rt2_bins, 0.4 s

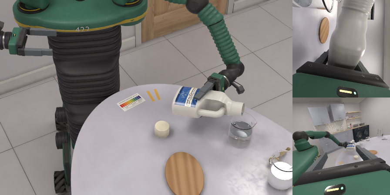R 371 -111 346, 10 99 -7, 99 -10 2, 110. L 562 416 141, 69 -72 -5, -8 -14 99, 75. Base. Camera 1794 57 1373, -72 9 -68, 13 99 0

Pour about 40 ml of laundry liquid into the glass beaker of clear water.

0 128 128 128 128 128 128 0 128 128 132 123 131 128 105 128 128 128
